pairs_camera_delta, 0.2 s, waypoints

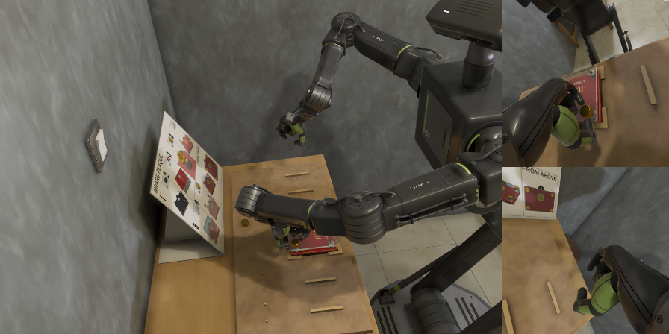R 134 -80 1533, 11 79 60, -68 -38 63, 21, tips 17 22 106, 17 72 108, 7 43 74, -10 41 65, -21 39 60. L 120 212 1283, 12 80 59, -89 35 -30, 16, tips 17 -25 106, 17 -70 108, 6 -43 74, -10 -40 66, -22 -39 59. Base. Camera 992, -11 -80 -59

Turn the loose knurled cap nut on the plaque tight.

R: position x=+0 y=+0 z=+0 rotation rx=+0.1 ry=+0.0 rz=+0.0 thumb thumb_x=+0 thumb_y=+0 thumb_z=+0 index index_x=+0 index_y=+0 index_z=+0 middle middle_x=+0 middle_y=+0 middle_z=-1 ring ring_x=+0 ring_y=+0 ring_z=+0 little little_x=+0 little_y=+0 little_z=+0 | L: position x=+0 y=+2 z=-1 rotation rx=-3.1 ry=-22.4 rz=-16.5 grip=-1 thumb thumb_x=+0 thumb_y=+0 thumb_z=+0 index index_x=+0 index_y=+0 index_z=+0 middle middle_x=+0 middle_y=+0 middle_z=-1 ring ring_x=+0 ring_y=+0 ring_z=+0 little little_x=+0 little_y=+0 little_z=+0 | base forward=+0 left=+0 turn_left=+0.0
